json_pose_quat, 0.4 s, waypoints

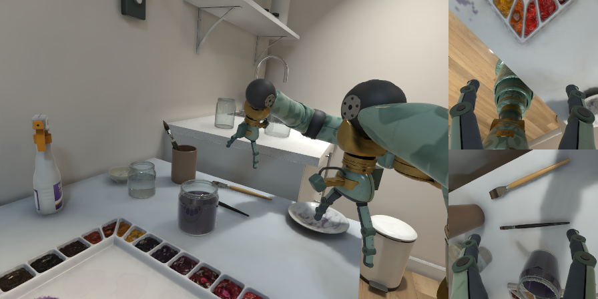R 379 -392 930, 3 -35 -94, -51 80 -31, 83, tips 0 -50 96, 0 49 97. L 355 -46 930, 0 0 -100, 0 -100 0, 83, tips 0 50 96, 0 -49 97. Camera 607 194 1124, -28 -92 -28, -96 27 9
{"right": {"position": [0.379, -0.392, 0.930], "rotation": [0.036, 0.265, -0.948, 0.175], "gripper": 0.083, "thumb": [0.000, -0.050, 0.096], "index": [0.000, 0.049, 0.097]}, "left": {"position": [0.355, -0.046, 0.930], "rotation": [0.001, -1.000, -0.001, 0.001], "gripper": 0.083, "thumb": [0.000, 0.050, 0.096], "index": [0.000, -0.049, 0.097]}}

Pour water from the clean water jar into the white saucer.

{"right": {"position": [0.410, -0.390, 0.945], "rotation": [0.058, 0.433, -0.853, 0.284]}, "left": {"position": [0.356, -0.045, 0.930]}}
